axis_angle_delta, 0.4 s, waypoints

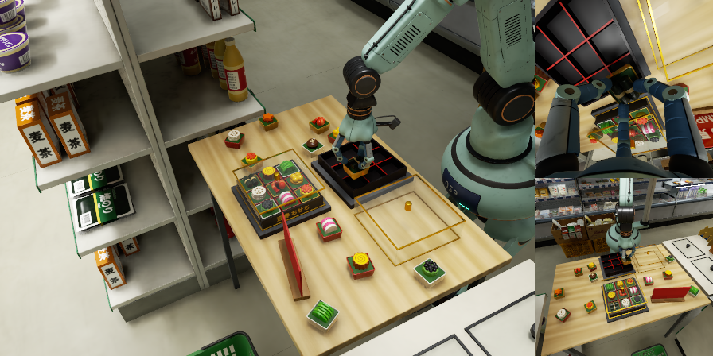R 333 -101 123, 0 -1 -100, 85 53 0, 37, tips 0 -28 146, 20 12 145, -25 14 146. Base. Camera 865 678 927, -25 -70 -67, -91 41 -10

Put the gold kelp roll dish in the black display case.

position: 0.2 0.5 -0.5; rotation: 0.95 -0.31 0.09 0.5; gripper: 2.2; thumb: 0.0 0.8 -0.3; index: -0.5 -0.2 -0.2; middle: 1.0 -0.9 -0.4
base: 0.0 0.0 0.0
